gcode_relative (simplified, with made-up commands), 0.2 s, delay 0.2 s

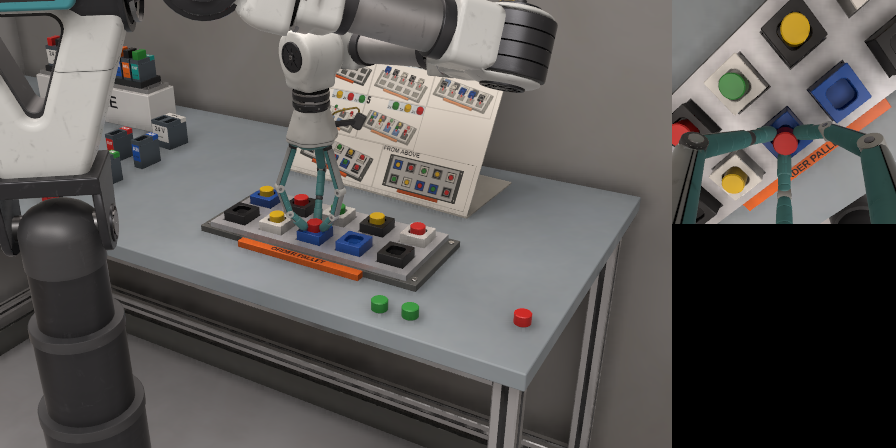R 310 -344 50, 0 0 -100, -95 31 0, 22, tips 0 -15 200, 15 9 199, -16 10 199. Base. Camera -938 -256 675, 89 -9 -45, -11 -99 -2

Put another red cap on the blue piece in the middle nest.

G91 G1 X0.3 Y0.7 Z2.2 A0.0 B0.0 C0.0 S26.7
M100 (thumb) 0.0 -1.6 0.1
M100 (index) 1.7 0.7 0.1
M100 (middle) -2.1 1.0 0.1
